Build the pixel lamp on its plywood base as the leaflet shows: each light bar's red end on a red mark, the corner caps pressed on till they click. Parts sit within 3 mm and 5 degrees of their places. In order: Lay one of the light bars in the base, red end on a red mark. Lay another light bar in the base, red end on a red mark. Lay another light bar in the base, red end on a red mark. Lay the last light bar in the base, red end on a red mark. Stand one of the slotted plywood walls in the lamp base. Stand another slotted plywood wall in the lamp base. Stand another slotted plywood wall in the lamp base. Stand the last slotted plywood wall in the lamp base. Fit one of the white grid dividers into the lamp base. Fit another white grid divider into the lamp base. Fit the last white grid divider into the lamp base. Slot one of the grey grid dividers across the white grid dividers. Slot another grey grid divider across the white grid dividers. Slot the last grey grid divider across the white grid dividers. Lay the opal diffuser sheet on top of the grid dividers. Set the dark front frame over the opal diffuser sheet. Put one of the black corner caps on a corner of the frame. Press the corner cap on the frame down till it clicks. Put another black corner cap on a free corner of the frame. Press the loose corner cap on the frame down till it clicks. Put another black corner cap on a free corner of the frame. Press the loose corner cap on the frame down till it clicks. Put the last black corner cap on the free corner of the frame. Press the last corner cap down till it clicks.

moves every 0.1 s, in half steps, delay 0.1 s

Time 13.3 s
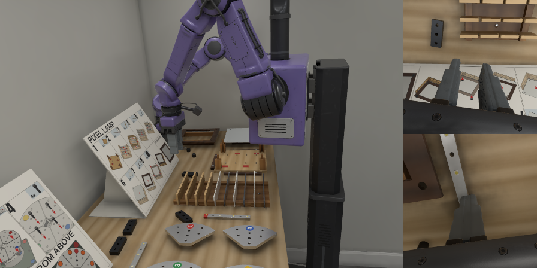C519 R448633583500600501484500401000e513525584 L470601494500600500467500406028e513483458

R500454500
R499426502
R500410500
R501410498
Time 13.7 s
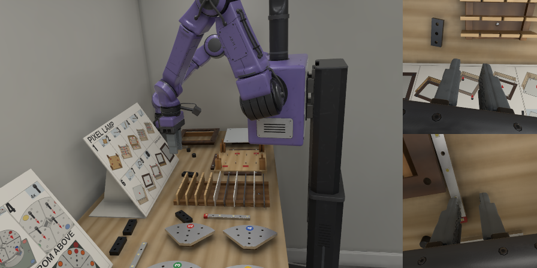C519 R448628583500600500484500401028e515521584 L470601494500600500467500406028e513484458

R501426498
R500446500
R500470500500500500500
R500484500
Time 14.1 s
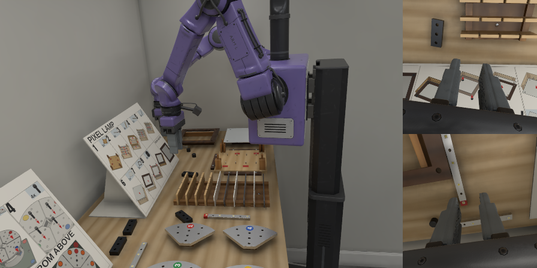C519 R449615583500600500484500401028e519513584 L470601494500600500467500406028e513483458

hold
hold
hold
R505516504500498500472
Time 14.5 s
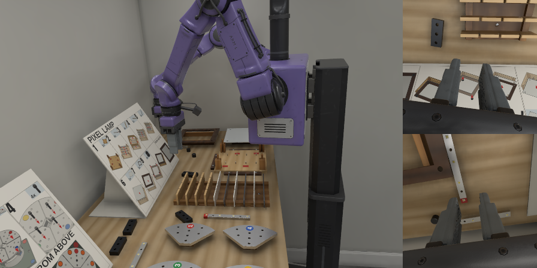C519 R449613583500600500484500401028e519512584 L470601494500600500467500406028e513483458

R513534506
R525560510
R531578512500498500500
R534584512e488528518
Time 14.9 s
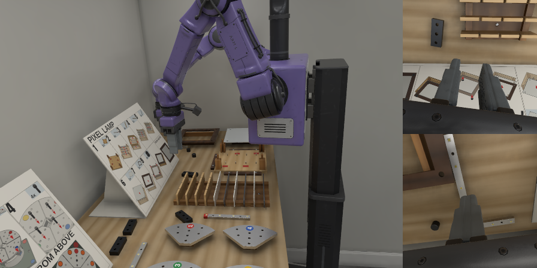C519 R451619584500600500485500401000e519513585 L470601494500600500467500406028e513483458

R530580511500498500500e487530516
R521564506
R510548503
R502528494
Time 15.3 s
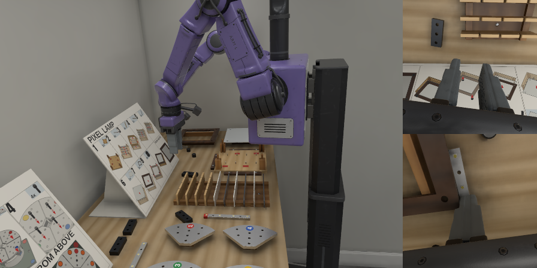C519 R455630585500600500486500401000e517518587 L470601494500600500467500406028e513483458

R498514483
R497506475
R495506471
R496506473
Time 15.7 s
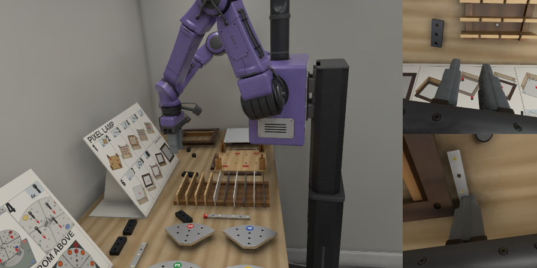C519 R455633583500600500486500401000e515520586 L470601494500600500467500406028e513483458

R496504476
R498490483
R502474491500500500526
R512462502
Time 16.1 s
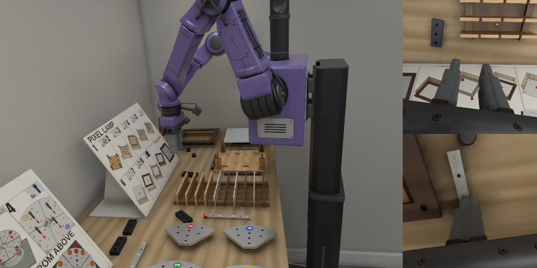C519 R455633579500600500486500401000e515520584 L470601494500600500467500406028e513484458

R521462509
R521474509
hold
hold
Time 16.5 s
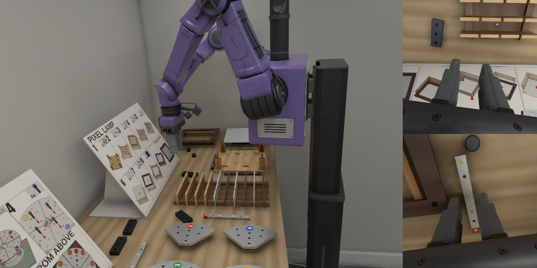C519 R458627580500600500486500401026e518514584 L470601494500600500467500406028e513484458

R499500502
hold
hold
R500516500500500500494
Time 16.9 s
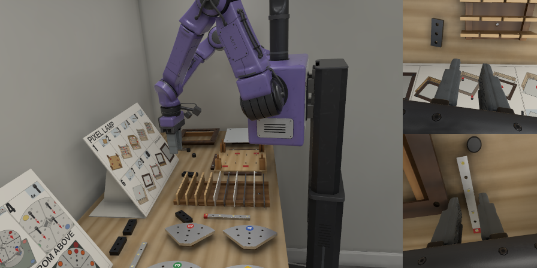C519 R458627580500600500486500401026e518514584 L470601494500600500467500406028e513484458

R499532502
R499544502
R499542502
R500528500
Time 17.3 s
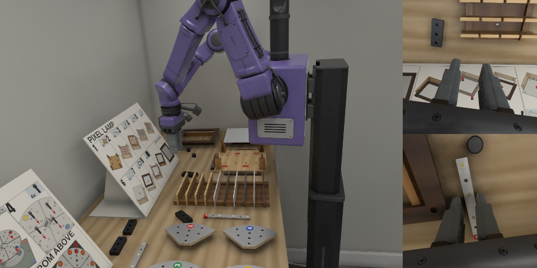C519 R457632581500600500486500401020e517517584 L470601494500600500467500406028e513484458

hold
hold
hold
R500500500500500500480
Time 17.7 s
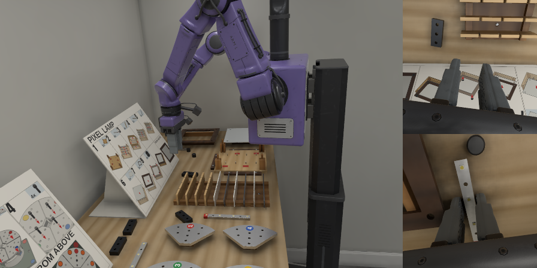C519 R458634581500600500486500401020e516519584 L470601494500600500467500406028e513484458

hold
hold
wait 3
R500480500
R500456500
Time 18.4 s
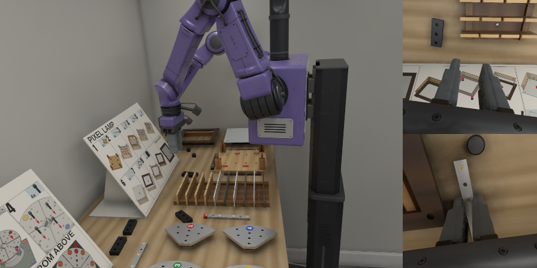C519 R457634581500600500486500401013e515519584 L470601494500600500467500406028e513484458

R500416500
R505390497498496499500
R525384482498482499500
R551398462498462499500
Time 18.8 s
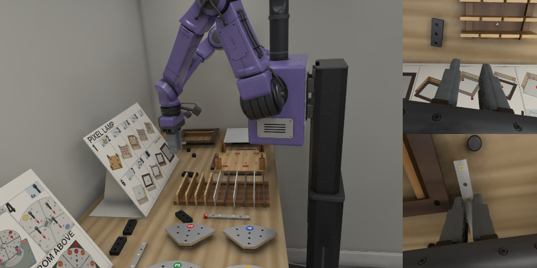C519 R457626581500600500486500401013e520512584 L470601494500600500467500406028e513484458

R582432440500438500500e567428506
R603464426500422500500e563438507
R616488416501412498500e556450507
R620498415501410498500
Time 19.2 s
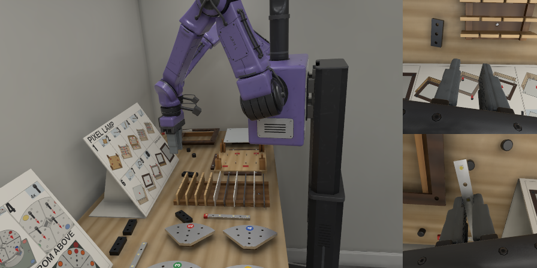C519 R468610573499600500515500401013e530500585 L470601494500600500467500406028e513484458

R622502413500408497500
R622502413498408499500
R623500411498408499500
R622500413498408499500
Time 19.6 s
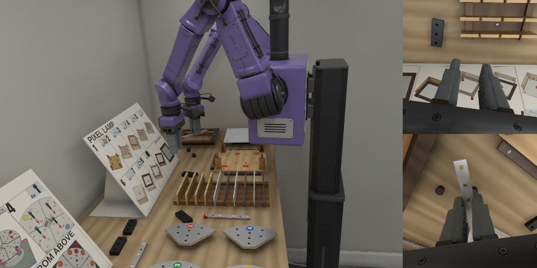C519 R487610559500600500561500421013e538493585 L470601494500600500467500406028e513483458

R622504413500408500500
R613512417500412500500
R592538433498430499500
R566564453500450497500
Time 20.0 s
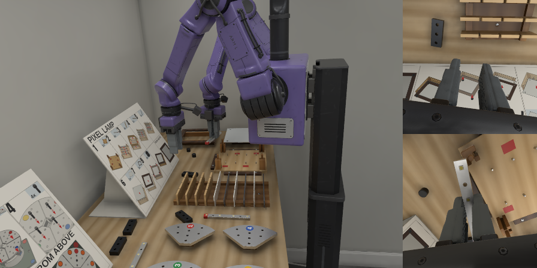C519 R505610547499600500590501456013e543489582 L470601494500600500467500406028e513483458

R537580473500472497500
R517578488
R505564497
R501548498
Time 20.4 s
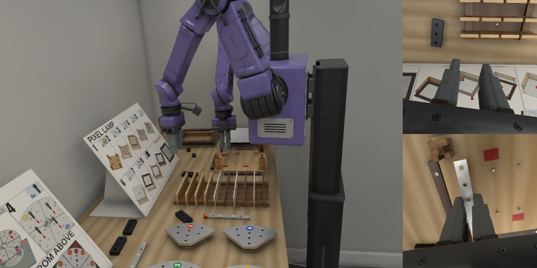C519 R515622539500600501599500483013e536492571 L470601494500600500467500406028e513483458

R502530501499500502500
R500514500
hold
hold
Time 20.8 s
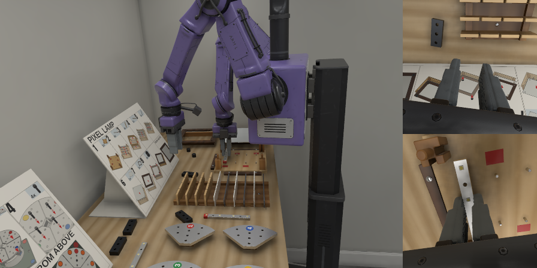C519 R516628539500600500599500483013e533495565 L470601494500600500467500406028e513483458

hold
R501500498
hold
R501502498
hold
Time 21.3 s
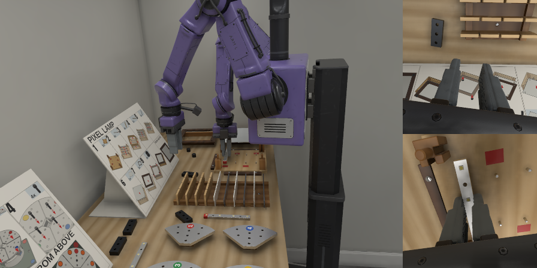C519 R516628539500600500599500483013e533495565 L470601494500600500467500406028e513483458

hold
hold
R500502497
R500504497
R500506497
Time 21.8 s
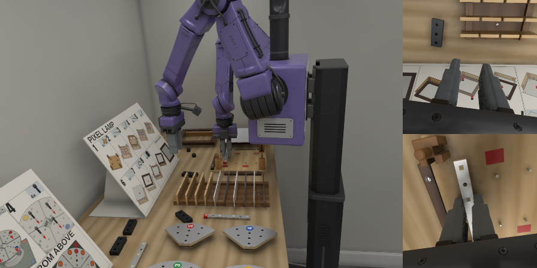C519 R516629539500600500599500483013e532495565 L470601494500600500467500406028e513483458

R500508500
R500508500
R500510500
R500510500
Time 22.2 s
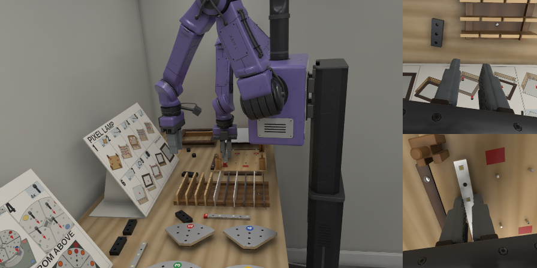C519 R516630538500600500599500483013e532496564 L470601494500600500467500406028e513483458

R500510500
hold
hold
hold
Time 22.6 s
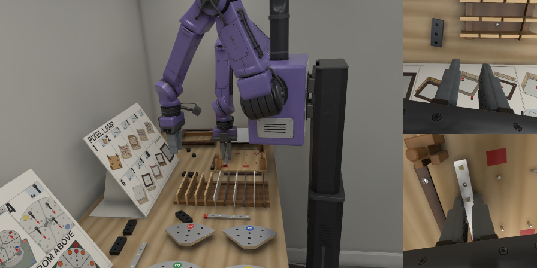C519 R516631538500600500599500483013e531497562 L470601494500600500467500406028e513483458

hold
R500500500500500500510
hold
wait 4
R500480500
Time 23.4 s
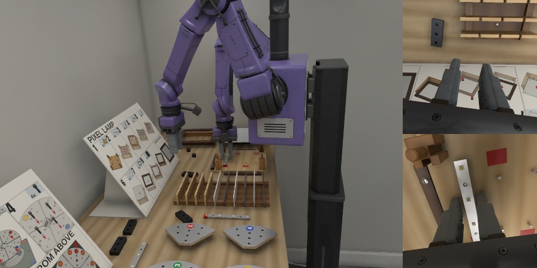C519 R516631538500600500599500483023e531497562 L470601494500600500467500406028e513483458

R500456500e523478552
R499420502
R492398507500500500505
R462400521502500501500
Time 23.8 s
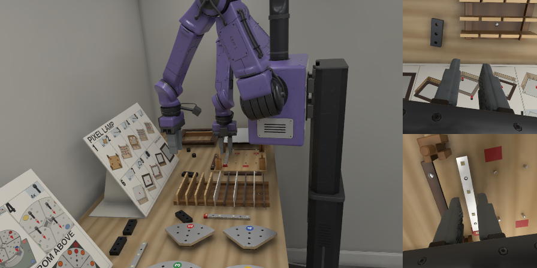C519 R515624538500600500599500483026e534494568 L470601494500600500467500406028e513483458

R429420538500500503500
R398454554502500504500
R379480564501500506500
R371494568502498507500
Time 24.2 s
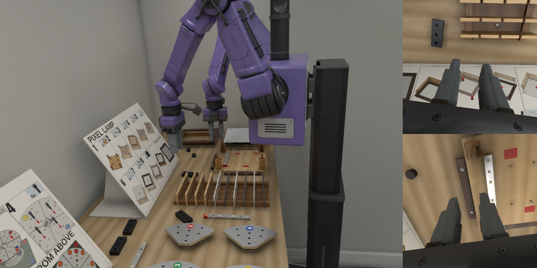C519 R504611544498600500599502483028e541491584 L470601494500600500467500406028e513483458

R369500569501498508500
R371500568502498510500
R372500569502498510500e463548537
R369500569502498510500
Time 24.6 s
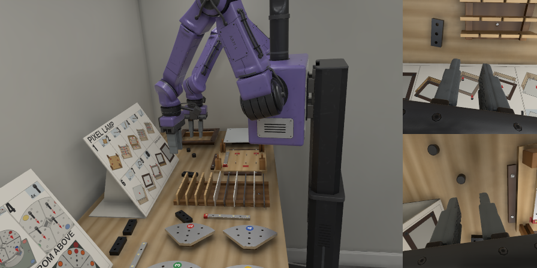C519 R483611555494600500599506484028e536497592 L470601494500600500467500406028e513483458

R369500569502498510500
R369502569
R369500569502498510500
R369500567
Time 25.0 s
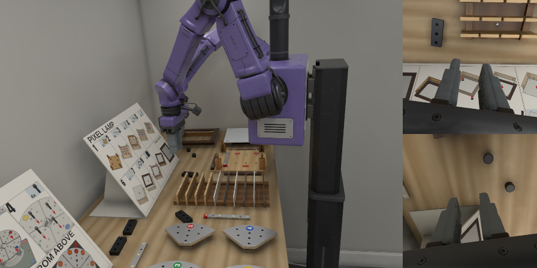C519 R462611567490600501598510485028e529506597 L470601494500600500467500406028e513484458

R369500567502498510500
R370506565502498510500
R377514563
R399538549501500508500
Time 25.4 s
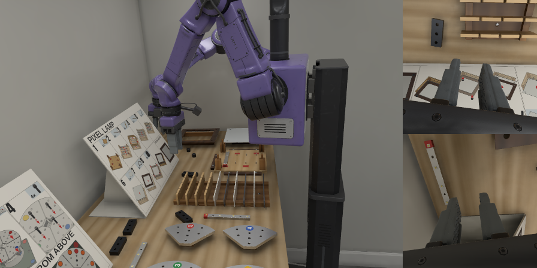C519 R441611578486599502598514487028e522517598 L470601494500600500467500406028e513484458

R424562534
R451580517501500506500e466582488
R469580506
R484560500
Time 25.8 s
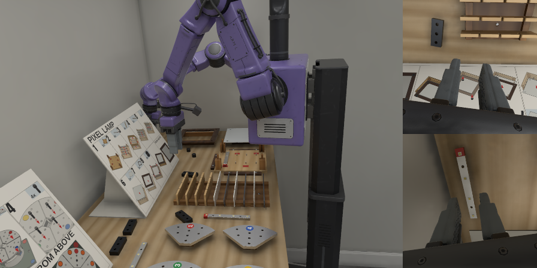C519 R429621584484599502598516487028e514531595 L470601494500600500467500406028e513484458

R491532498
hold
hold
hold
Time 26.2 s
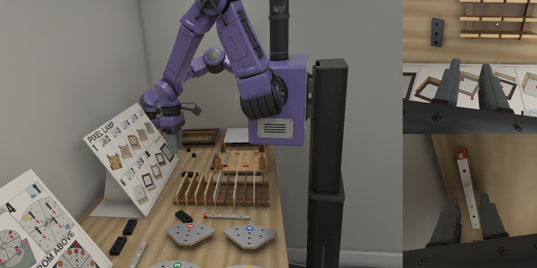C519 R427626584483599502598517487028e512537594 L470601494500600500467500406028e513484458

hold
R497516497
R494532498
R493544499
R493542499
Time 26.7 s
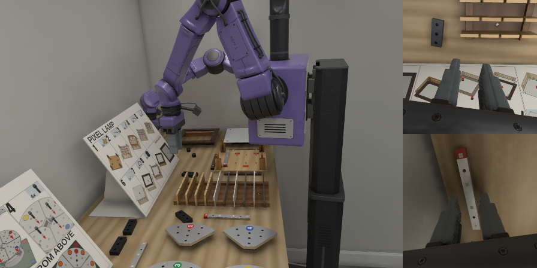C519 R427628583483598502598517487028e511539594 L470601494500600500467500406028e513484458

R494528501
hold
hold
hold
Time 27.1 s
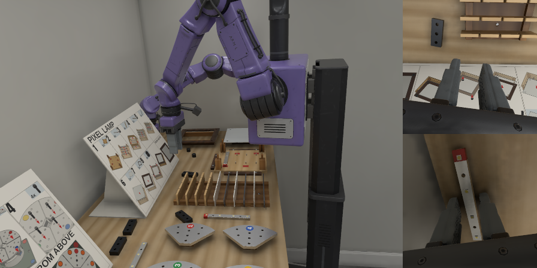C519 R426634583483598502598517487028e510543592 L470601494500600500467500406028e513484458

R500500500500500500472
hold
R500500500
hold
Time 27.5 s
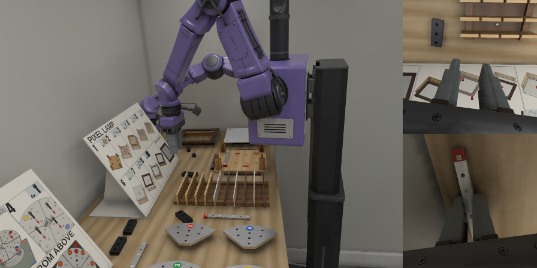C519 R426634583483598502598517487013e510544592 L470601494500600500467500406028e513484458

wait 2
R503486500
R506470499
R511442499
R514422498
R517410498
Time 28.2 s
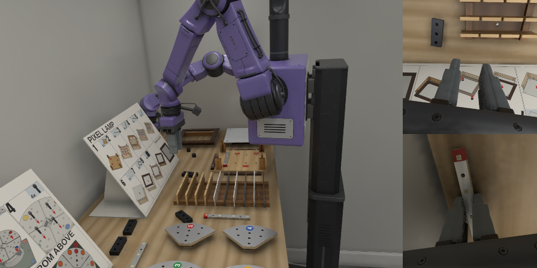C519 R426630583483598502598517487013e511540593 L470601494500600500467500406028e513484458

R517410498
R514424498
R511444499
R506468499
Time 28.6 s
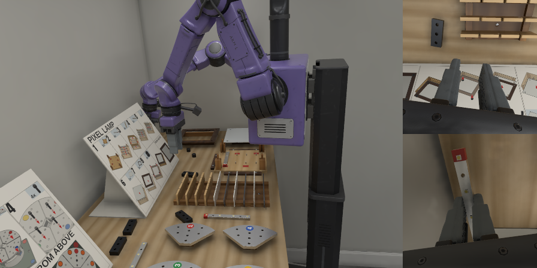C519 R429616583482598502598518487013e515529595 L470601494500600500467500406028e513484458

hold
hold
hold
B499500500
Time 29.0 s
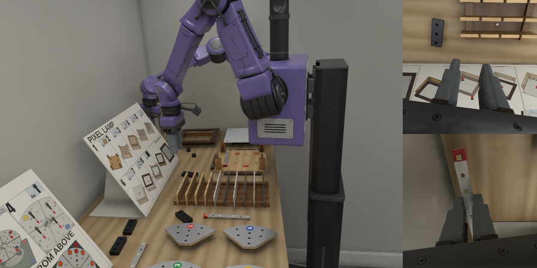C519 R430612583483599502598517487013e516527596 L470601494500600500467500406028e513484458

B493500500
B481500500
B466500500
R508492496 B452500500
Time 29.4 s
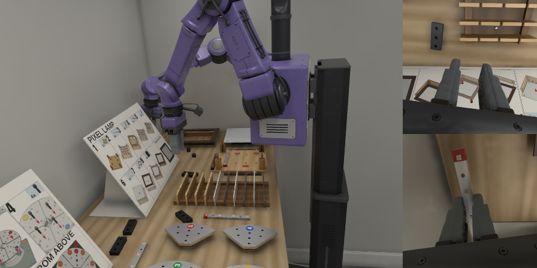C519 R433613582484599502598517487013e519527595 L473602493501600500467500406028e515484457

B442500500
B435500501
B432500501
B433500501
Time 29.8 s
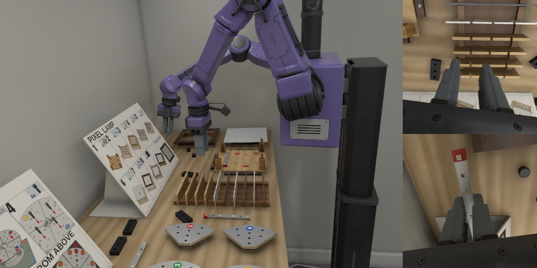C519 R456611573483598502598517487013e539527588 L496601485500600500467500406028e535484450

B438500500
B445500500
B456500500
B469500500
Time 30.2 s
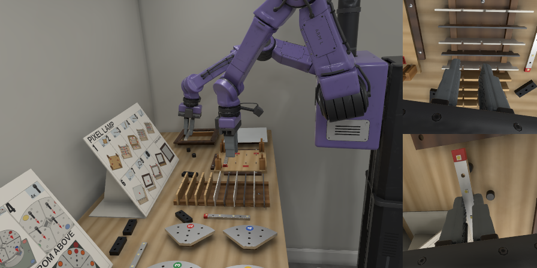C519 R479611565483598502598518487013e562527579 L519601476500600500467500406028e559484441

B484500500
hold
hold
hold
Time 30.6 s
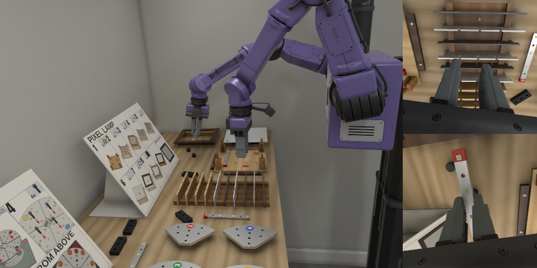C519 R485611563482598502598518487013e570526576 L525601474500600500467500406028e567484439

hold
hold
hold
hold
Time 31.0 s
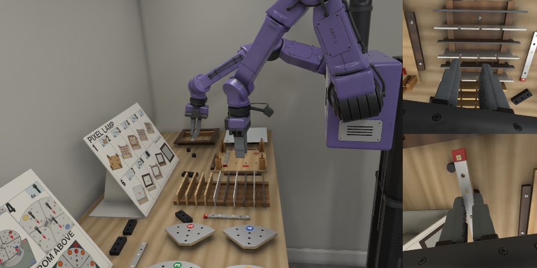C519 R484611563483598502598517487013e570527577 L524601475500600500467500406028e567484439

hold
R515500491
R535498482
R565496467
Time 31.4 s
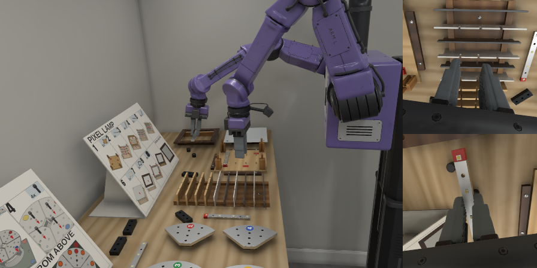C519 R484612563483598502598517487013e570526577 L524601475500600500467500406028e567484439

R586496457500502500500
R604496448
R612496441
R619496439500502497500e547428489
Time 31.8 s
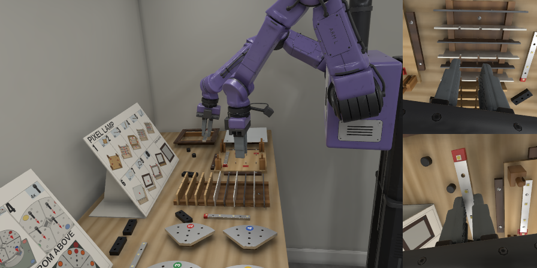C519 R498611556482598502597518486013e576516578 L524601475500600500467500406028e567484439

R620496437e548432482
R620496437500502497500e547436476
R619496439e548438466
R620496437e547440461
